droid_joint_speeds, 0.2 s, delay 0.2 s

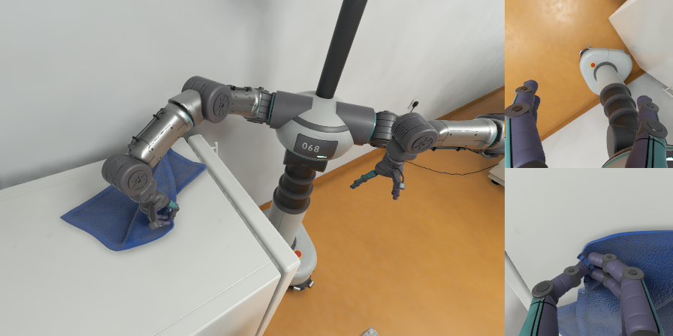R joints 126 21 -9 54 4 -83 31, 389 -312 41, -16 22 -96, 57 -78 -28, 0, tips 0 -5 94, 8 5 96, -8 5 96. L joints 136 51 74 130 125 89 -16, 225 150 105, 0 0 -100, 0 -100 0, 83, tips 0 50 96, 8 -49 97, -8 -49 97. Torso joints 218. Camera 674 -106 537, -71 -8 -70, -20 98 9

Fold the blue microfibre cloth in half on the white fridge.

[0.07, 0.05, -0.02, 0.04, 0.03, 0.03, 0.03, 1.00, 0.000, 0.000, 0.000, 0.000, 0.000, 0.000, 0.000, 0.000, 0.000, 0.00, 0.00, 0.00, 0.00, 0.00, 0.00, 0.00, 0.00, 0.000, 0.000, 0.000, 0.000, 0.000, 0.000, 0.000, 0.000, 0.000, 0.000]
